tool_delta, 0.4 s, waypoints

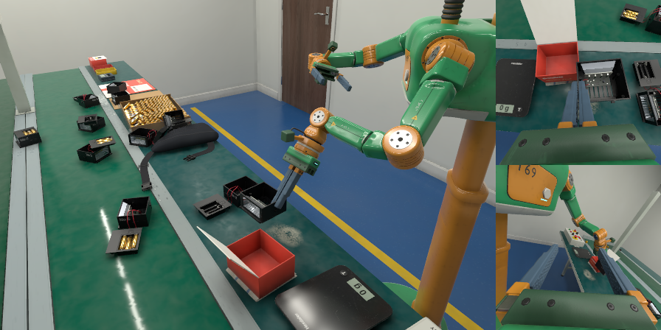R 257 327 1079, 10 7 -99, -94 -32 -12, 80. L 56 512 723, -51 78 -37, -60 -1 80, 2. Camera 640, -2 49 87, 100 4 0

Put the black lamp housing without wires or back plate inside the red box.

R500500502500500500500 L569404557501501500501
